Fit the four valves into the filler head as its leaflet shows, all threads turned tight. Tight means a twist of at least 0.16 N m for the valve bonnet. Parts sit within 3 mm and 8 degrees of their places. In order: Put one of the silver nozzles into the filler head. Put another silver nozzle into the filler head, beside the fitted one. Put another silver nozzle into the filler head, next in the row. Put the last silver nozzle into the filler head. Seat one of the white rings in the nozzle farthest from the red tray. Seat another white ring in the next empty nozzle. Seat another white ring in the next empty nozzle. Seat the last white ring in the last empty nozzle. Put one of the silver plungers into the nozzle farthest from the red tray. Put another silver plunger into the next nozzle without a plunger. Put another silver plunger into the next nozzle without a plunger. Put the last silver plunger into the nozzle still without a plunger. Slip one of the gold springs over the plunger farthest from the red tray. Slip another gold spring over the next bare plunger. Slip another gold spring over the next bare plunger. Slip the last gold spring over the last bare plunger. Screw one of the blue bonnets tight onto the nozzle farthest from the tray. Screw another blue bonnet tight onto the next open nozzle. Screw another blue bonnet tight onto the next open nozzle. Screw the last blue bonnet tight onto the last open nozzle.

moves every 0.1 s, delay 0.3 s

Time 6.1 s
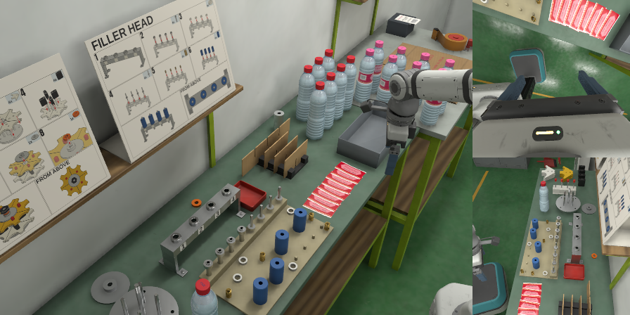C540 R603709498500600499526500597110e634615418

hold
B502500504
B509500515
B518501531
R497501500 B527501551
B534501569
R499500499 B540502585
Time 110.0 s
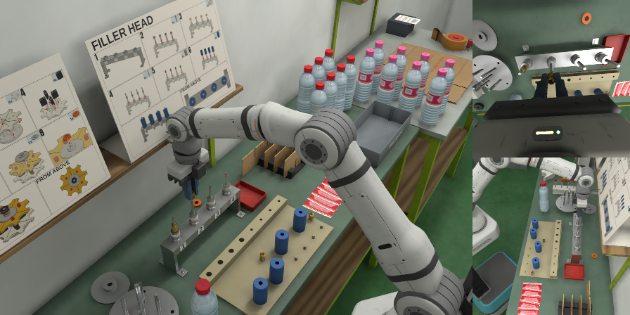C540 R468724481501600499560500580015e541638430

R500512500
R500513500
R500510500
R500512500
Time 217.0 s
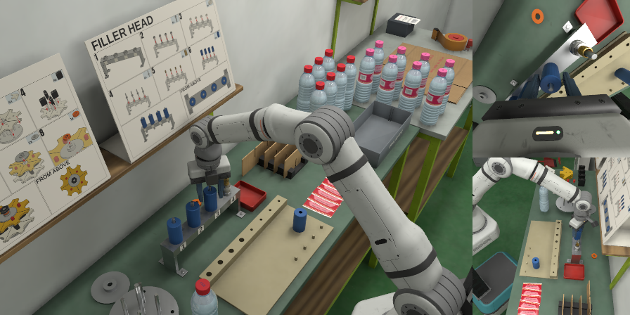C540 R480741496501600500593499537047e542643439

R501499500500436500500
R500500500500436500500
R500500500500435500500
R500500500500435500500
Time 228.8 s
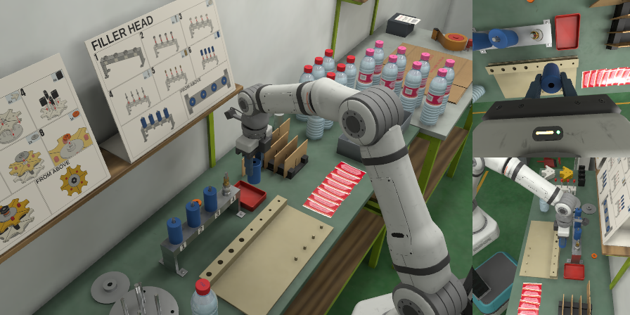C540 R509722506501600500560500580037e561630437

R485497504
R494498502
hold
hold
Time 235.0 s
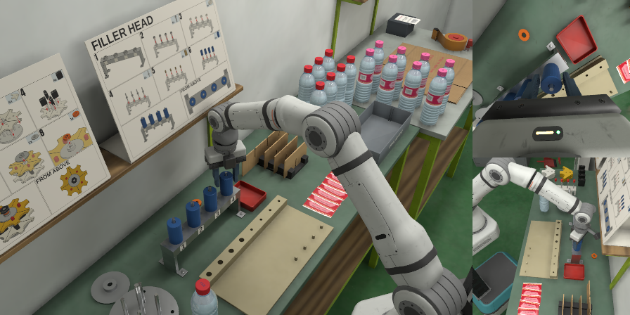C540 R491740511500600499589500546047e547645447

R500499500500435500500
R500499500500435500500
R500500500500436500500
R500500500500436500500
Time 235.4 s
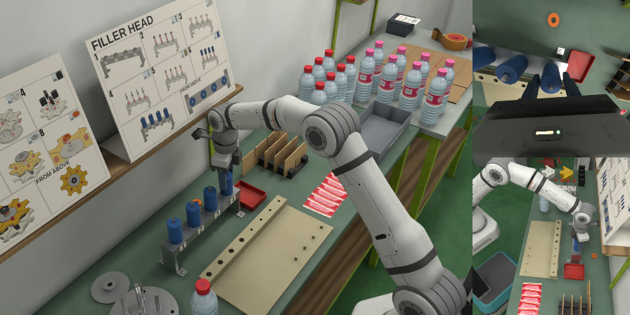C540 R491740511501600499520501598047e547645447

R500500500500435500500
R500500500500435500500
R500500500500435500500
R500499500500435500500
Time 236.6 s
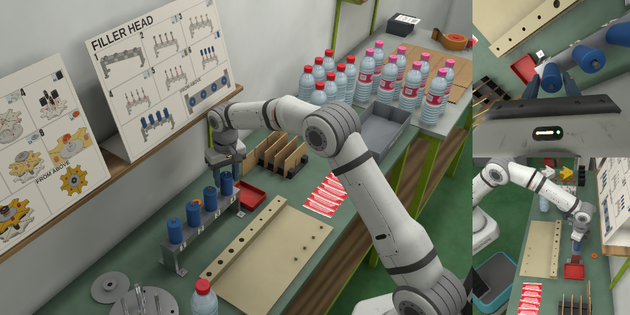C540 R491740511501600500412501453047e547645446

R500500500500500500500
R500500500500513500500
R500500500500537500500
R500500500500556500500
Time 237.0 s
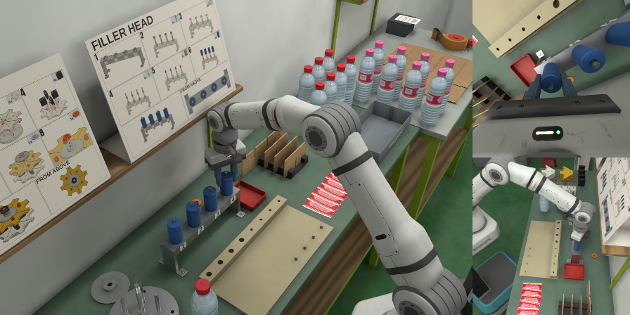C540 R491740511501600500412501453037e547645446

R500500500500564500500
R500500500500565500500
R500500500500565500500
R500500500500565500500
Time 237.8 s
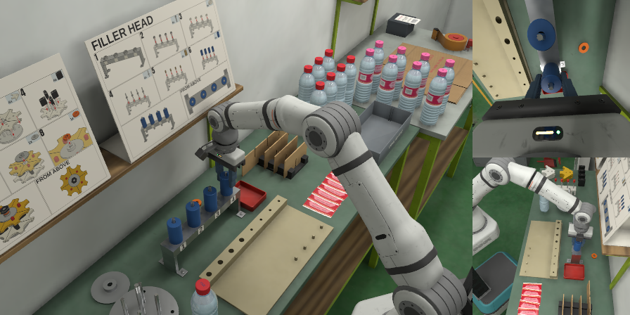C540 R491740511501600499433501574037e547645447

R500500500501565500500
R500500501501565500500
R500500501500564500500
R500500501500564499500
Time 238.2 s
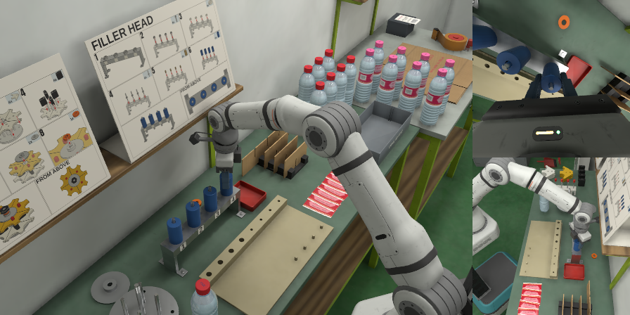C540 R491740511501600499516501599037e547645447

R500500501500565499500
R500500501500565499500
R500500501501565499500
R500500501501565499500
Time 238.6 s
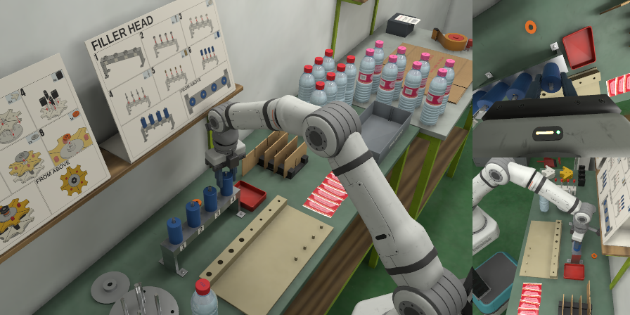C540 R491740511500600499587500549037e547645447

R501500501500565499500
R501500501500565499500
R501500501500565499500
R501500501500565499500
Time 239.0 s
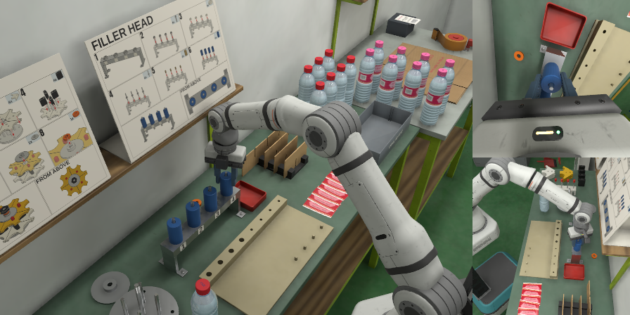C540 R491740511500600499593500463037e547645447

R501500500500565499500
R501500500500565499500
R501500500500565499500
R501500500500551499500
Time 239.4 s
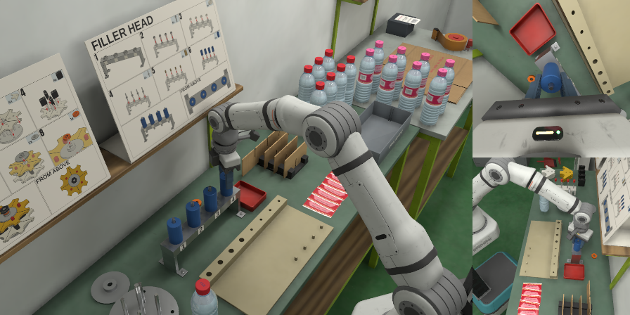C540 R491740511500600500528500404037e547645447

R501500500500527500500
hold
hold
hold
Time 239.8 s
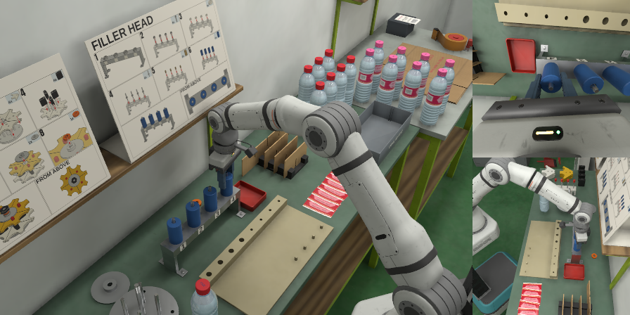C540 R491740511500600500447500415037e547645446

R501500500500500500510
hold
hold
R500500500
hold
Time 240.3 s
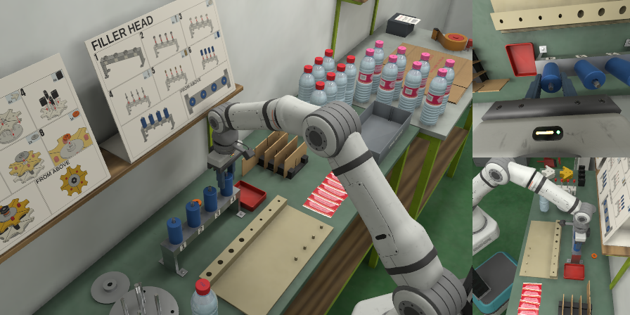C540 R491740511500600500441500419037e547644446

hold
R500500500500487500500
R500500500500463499500
R500500500500444499500
R500500500499436500500
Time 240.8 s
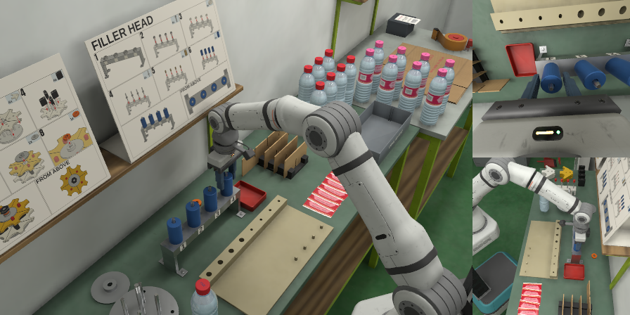C540 R491740511500600500441500419047e547644446

R500500500499435500500
R500500500500435500500
R500500500500435500500
R500499500500435500500
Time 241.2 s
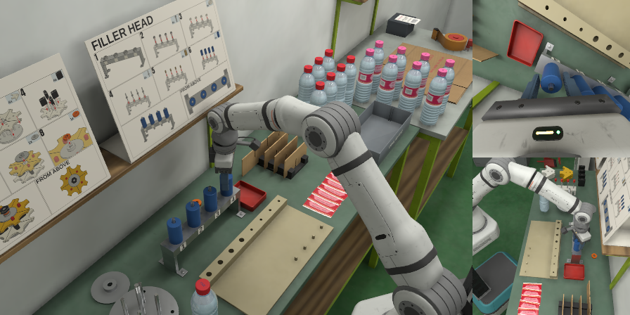C540 R491740511501600500502500400047e547645447

R500499500499435500500
R500500500499435500500
R500500500500435500500
R501500500500436500500
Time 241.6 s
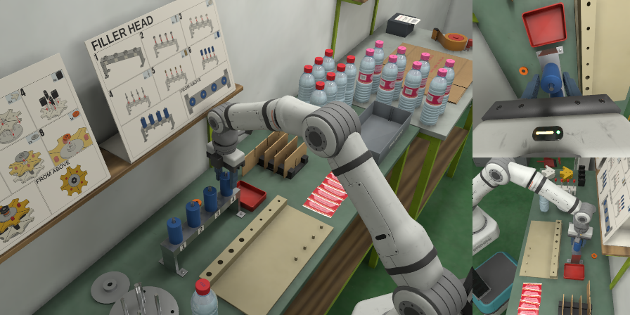C540 R491740511501600500580499440047e547645447

R500500500500436500500
R500500500500435500500
R500500500500435500500
R500499500500435500500
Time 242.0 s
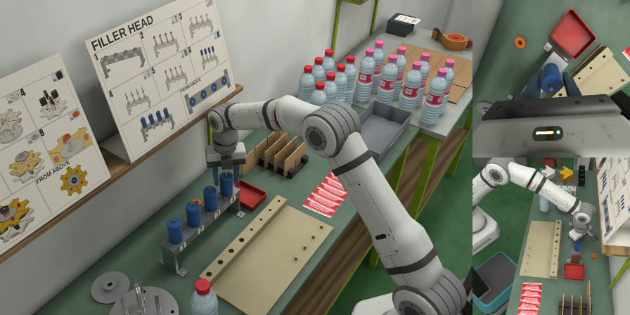C540 R491740511501600500597499525047e547645447

R500500500500435500500
R500500500500435500500
R501500500500435500500
R500499500500435500500
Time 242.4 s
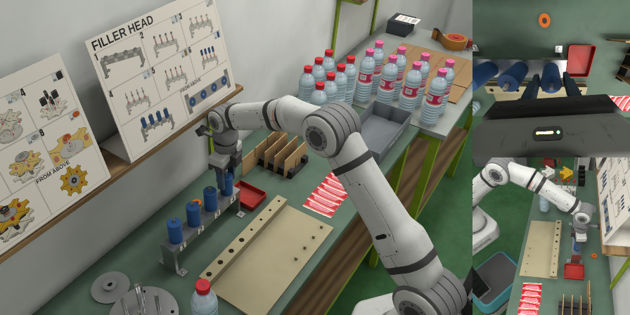C540 R491740511500600500541500591047e547645447

R500500500500436500500
R500500500500436500500
R500500500500435500500
R500500500500435500500
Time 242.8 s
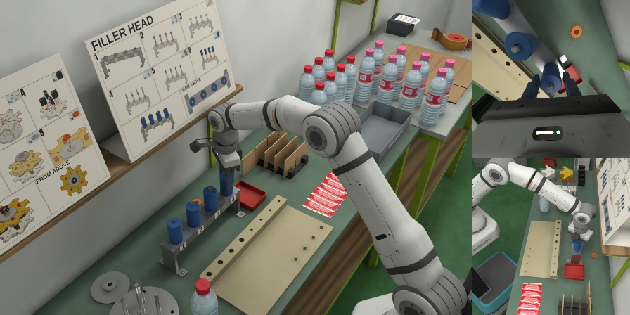C540 R491740511500600499454501589047e547645447

R500500500500435500500
R500500500500435500500
R500500500500449500500
R500500500500473500500
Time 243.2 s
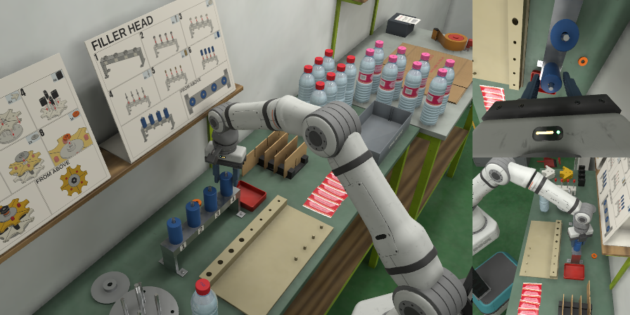C540 R491740511501600499402501520047e547645447

R500500500500492500460
R500499500500499500460
R500499500500500500460
R500500500500500500460
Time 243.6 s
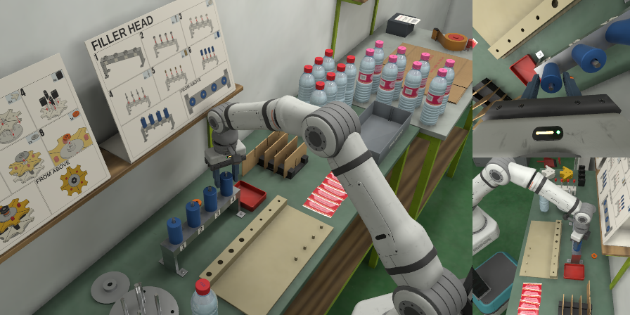C540 R491740511501600499411500455047e547645447

R501500500500500500462
hold
R501500500500514500500
R501500500500537500500
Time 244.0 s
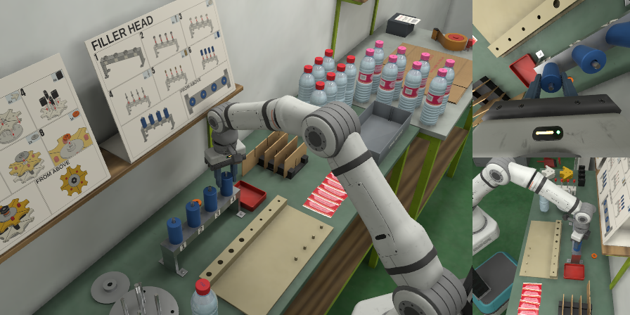C540 R491740511501600499412501453038e547645447

R500500500500556500500
R500500500500564500500
R500500500501565500500
R500500500501565500500
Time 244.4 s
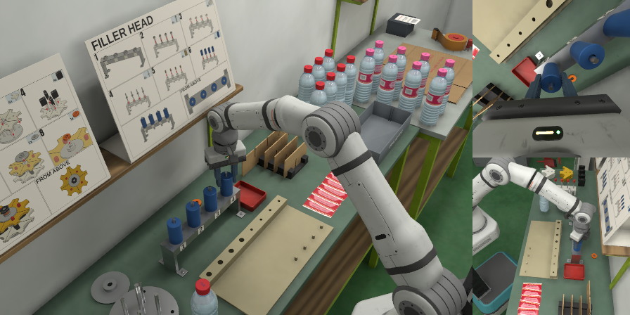C540 R491740511501600499404501472038e547645447

R500500500500565500500
R500500500500565500500
R500500500500565500500
R500500500500565500500
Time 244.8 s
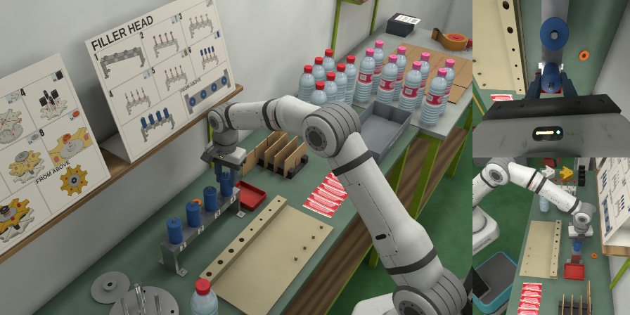C540 R491740511501600499418501557038e547645447

R500500500500565500500
R500500500500565499500
R500500501500565499500
R500500501500565500500
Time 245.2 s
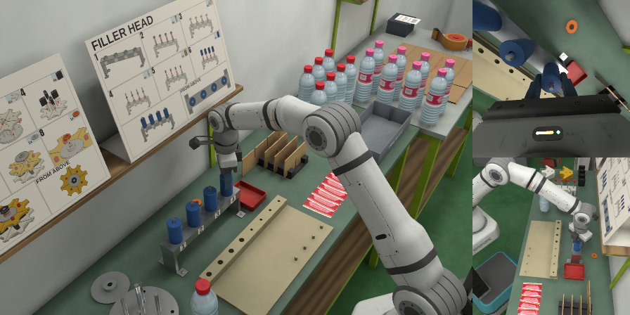C540 R491740511500600499494501600038e547645447

R500500501500565500500
R500500501500565499500
R500500501500564499500
R500500501500564499500
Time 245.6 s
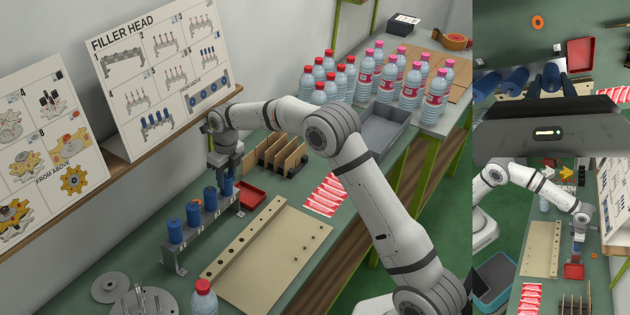C540 R491740511500600499574500567038e547645447

R500500501500565499500
R501500501500565499500
R501500501500565499500
R501500501500565499500
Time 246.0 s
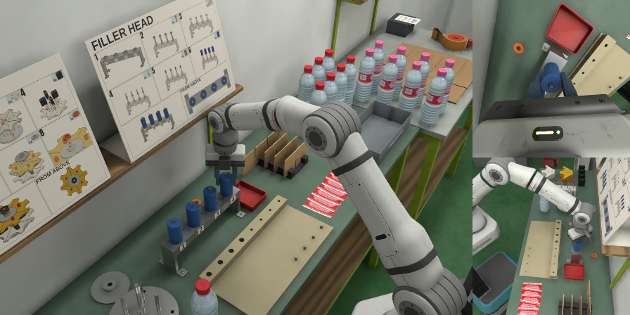C540 R491740511500600499600500496038e547645447

R501500501500565499500
R501500501500565499500
R501500500500565499500
R501500500500565499500
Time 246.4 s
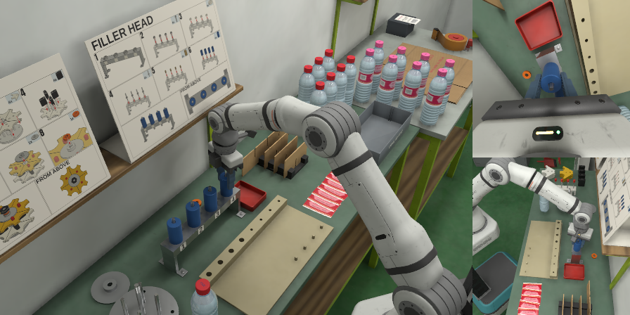C540 R491741511500600500549500413038e547645447

R501500500500551500500
R501500500500528500500
hold
hold
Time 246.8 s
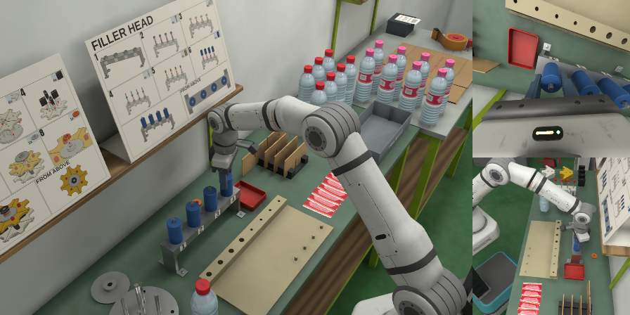C540 R491741511500600500463500407038e547645447

hold
R501500500500499500510
hold
hold
hold
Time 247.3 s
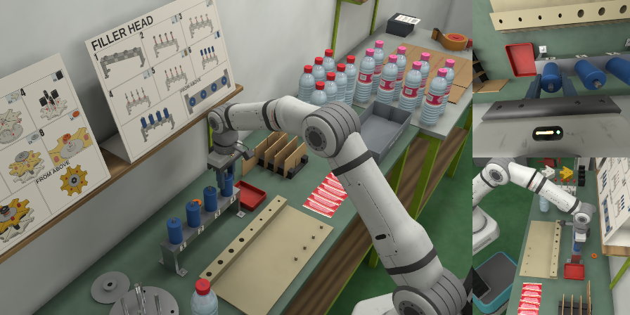C540 R491741511500600500441500419038e547645447

hold
hold
R500500500500487500500
R500500500500463500500
R500500500500444500500
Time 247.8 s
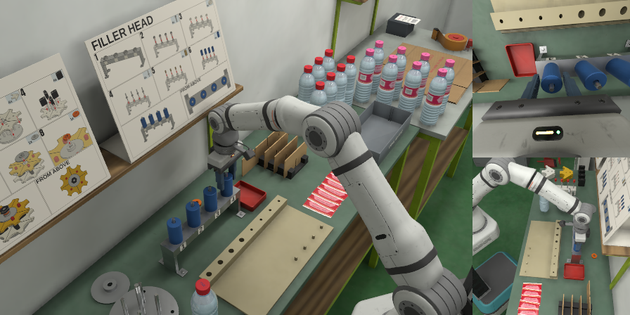C540 R491741511500600500442500419048e547645447

R500500500500436500500
R500500500500435500500
R500500500500435499500
R500499500500435499500
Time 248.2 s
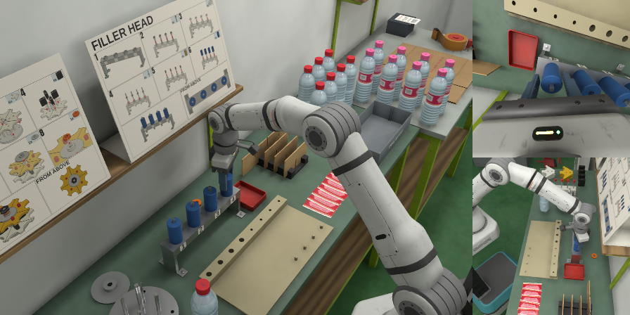C540 R491741511500600500481500402048e547645447

R500499500499435500500
R500500500499435500500
R500500500500436500500
R500500500500435500500
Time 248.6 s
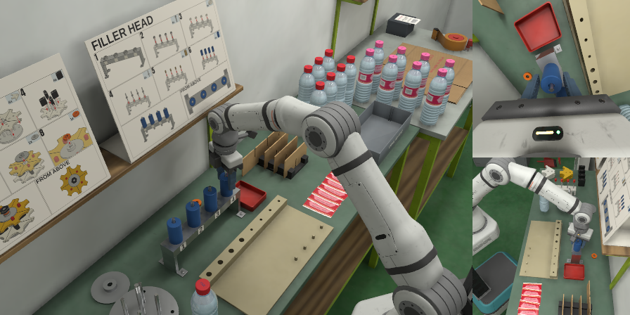C540 R491741511501600500565499424048e547645447

R500500499500435500500
R500500500500435500500
R500500500500435500500
R500499500500435500500
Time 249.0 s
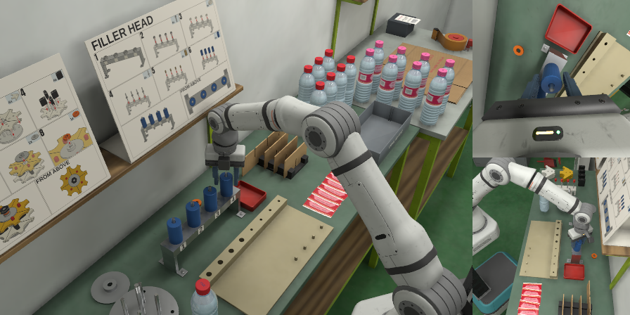C540 R491741511501600500600499503048e547645447

R501500500500436500500
R500500500500436500500
R500500500500435499500
R500500500500435499500
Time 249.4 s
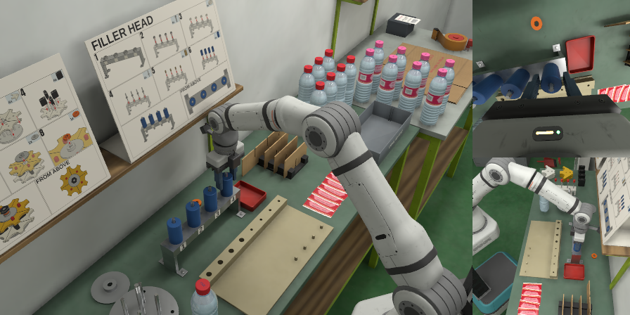C540 R491741511500600500560500580048e547645447

R500500500500435500500
R500500500499435500500
R500499500500435500500
R500500500500435500500
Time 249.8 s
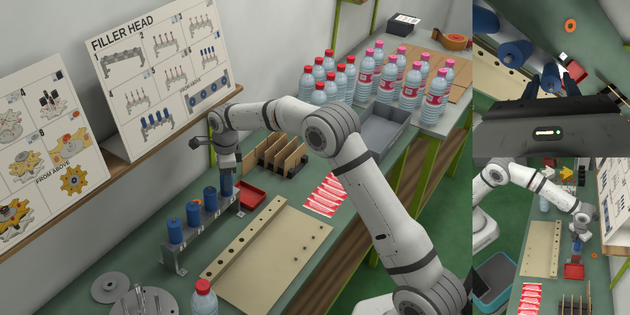C540 R491741511501600500475501597048e547645447

R500500500500435500500
R500500500500435500500
R500500500500435500500
R500499500500449500500
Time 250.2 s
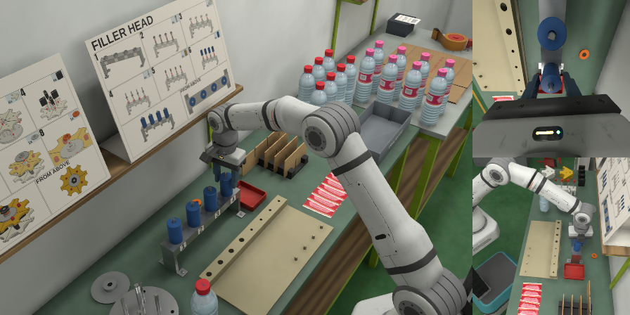C540 R491741511501600500409501541048e547645447

R500499500500473500500
R500500500500492500460
R500500500500499500460
R500500500500500500460
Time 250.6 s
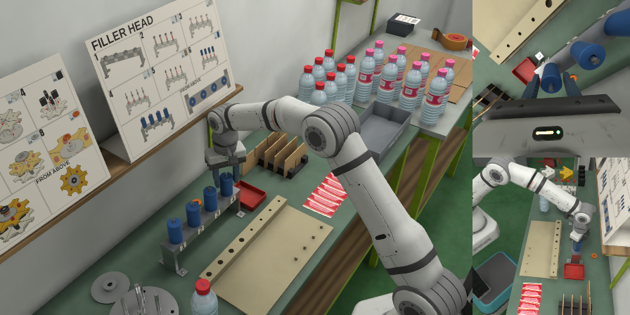C540 R491741511501600500409501459048e547645447

R500500500500500500460
hold
hold
R500500500500513500500
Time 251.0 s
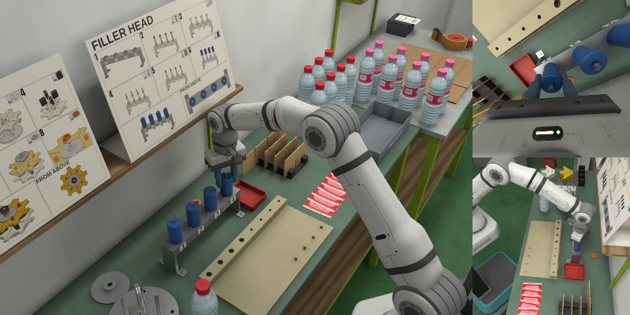C540 R491741511501600500412501452038e547645447

R500500500500536500500
R500500500500554500500
R500500500500560500500
R500500500500561500500
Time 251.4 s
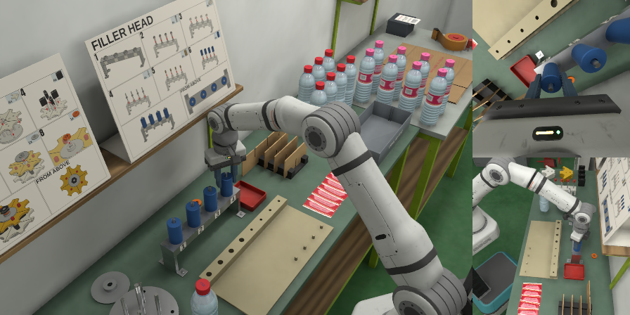C540 R491741511501600500407501462038e547645447

R500500500500562500500
R500500500500562500500
R500500500500562500500
R500500500501561500500
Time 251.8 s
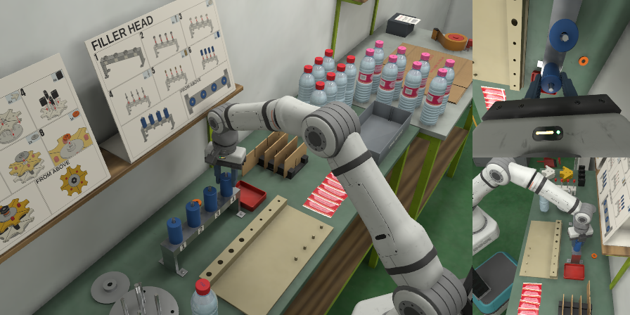C540 R491741511501600499409501542038e547645447

R500500500501561500500
R500500500500562500500
R500500500501562500500
R500500500501562500500
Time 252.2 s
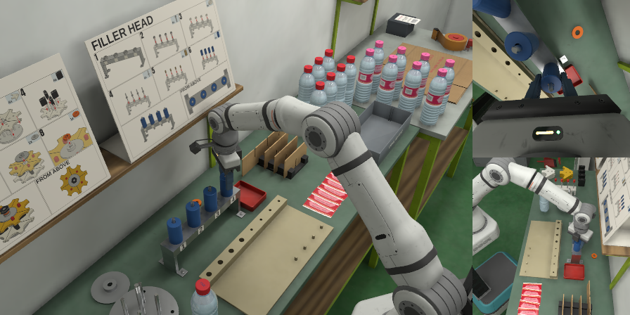C540 R491741511501600499472501596038e547645447

R500500501500561500500
R500500501500561499500
R500500501500561499500
R500500501500562499500
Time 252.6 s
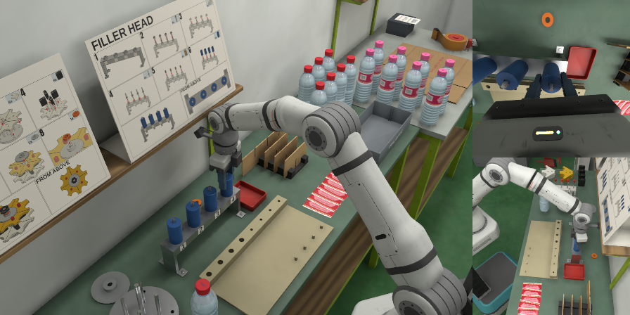C540 R491741511500600499554501584038e547645447

R500500501501562499500
R500500501500558499500
R500500501500550499500
R501500501500545499500
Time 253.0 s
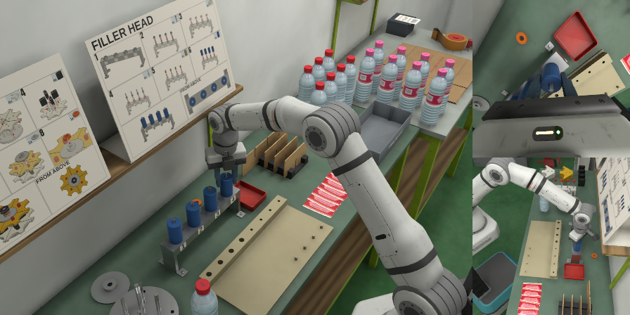C540 R491741511500600499599500515038e547645447

R501500501500543499500
R501500500500543499500
R500500500500543500500
R500500500500536500500
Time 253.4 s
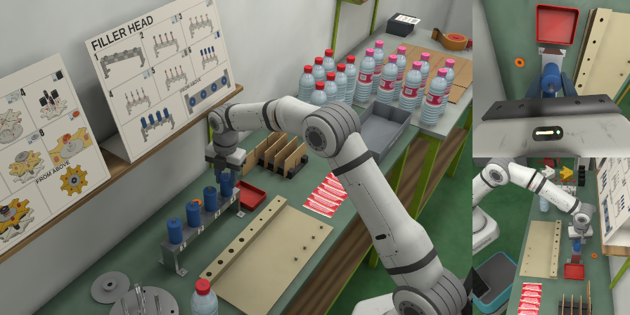C540 R491741511500600499586499449038e547645447

R500500500500521500500
R500500500
hold
R500500500500502500500
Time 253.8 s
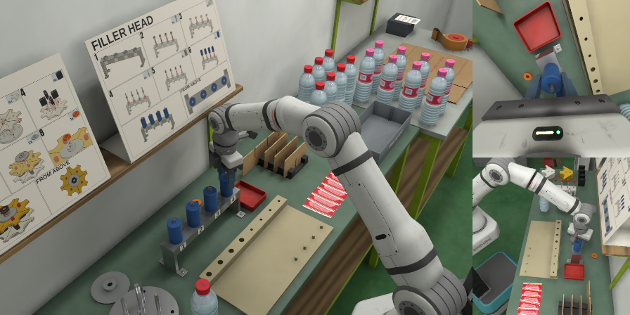C540 R491741511500600499552499414038e547645447

R500500500500502500516
hold
hold
hold
hold
